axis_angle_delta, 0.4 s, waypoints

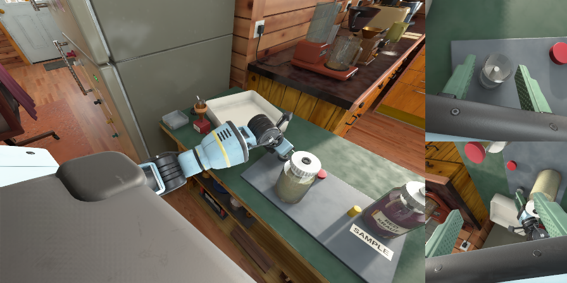R 535 -199 354, 55 33 -77, -83 15 -53, 92. L 699 116 70, 63 -32 -71, -44 -90 1, 52. Base. Camera 168 51 558, 55 45 -70, 63 -78 0

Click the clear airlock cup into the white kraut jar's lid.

right position: 0.0 0.0 0.0; rotation: 0.53 -0.04 0.85 0.2
left position: 0.4 -0.2 -1.0; rotation: 0.96 0.26 0.08 0.4; gripper: 5.2
base: 0.0 0.0 0.0
